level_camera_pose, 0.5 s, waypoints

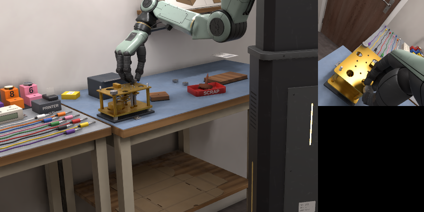R -106 398 1689, 0 100 0, -74 0 -68, 13, tips 20 41 148, 31 73 150, 8 72 149, -13 49 71. Base. Camera 510, -1 29 96, 100 4 0
R473599672500600500426500432013t500500500i500500500m500500500r500500500 B500500500

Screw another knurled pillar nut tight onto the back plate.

R474599672500600500400500505000t502522492i498489496m499489495r500503496
